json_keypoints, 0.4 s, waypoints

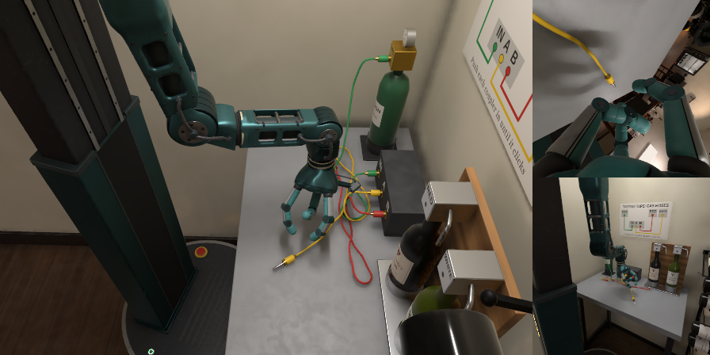R 349 28 839, -1 -71 -70, -7 -70 71, 40, tips 0 30 107, 24 14 152, -24 14 152. Base. Camera 458 -485 1636, -23 61 -76, 95 33 -3
{"arm": {"points": [350.0, 113.5, 923.8, 350.6, 49.2, 818.2, 346.4, 7.3, 860.6], "thumb": [0.0, 29.6, 106.7], "index": [23.9, 13.8, 152.0], "middle": [-23.6, 13.6, 152.1]}, "base": [0.0, 0.0, 0.000]}

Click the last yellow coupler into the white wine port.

{"arm": {"points": [368.1, 82.8, 905.9, 343.4, 24.2, 799.9, 326.6, -14.7, 842.2], "thumb": [0.0, 29.5, 106.0], "index": [23.6, 13.9, 151.3], "middle": [-23.8, 13.3, 151.8]}, "base": [0.1, 0.0, 0.000]}
